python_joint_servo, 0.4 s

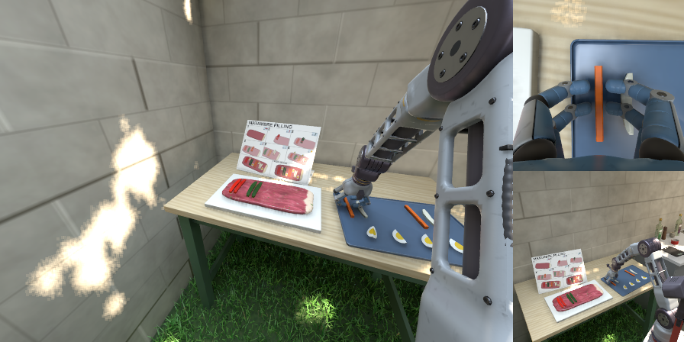R joints 22 28 107 6 23 77, 889 -217 18, 35 -9 -93, -24 -97 1, 19, tips 18 -18 130, 18 17 131, -18 17 130, -18 -18 130. Torso joints 309. Base. Camera 333 186 460, 89 -4 -46, -4 -100 0
arm.servo_j([0.377, 0.493, 1.876, 0.111, 0.408, 1.340])
arm.gripper.move(0.019)
arm.move_thumb(0.018, -0.018, 0.130)
arm.move_index(0.018, 0.017, 0.131)
arm.move_middle(-0.018, 0.017, 0.130)
arm.move_ring(-0.018, -0.018, 0.130)
torso.move(0.309)
base.move(0.000, 0.000, 0.000)

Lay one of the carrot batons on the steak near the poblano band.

arm.servo_j([0.377, 0.495, 1.877, 0.112, 0.406, 1.340])
arm.gripper.move(0.011)
arm.move_thumb(0.018, -0.014, 0.130)
arm.move_index(0.018, 0.013, 0.131)
arm.move_middle(-0.018, 0.013, 0.131)
arm.move_ring(-0.018, -0.013, 0.131)
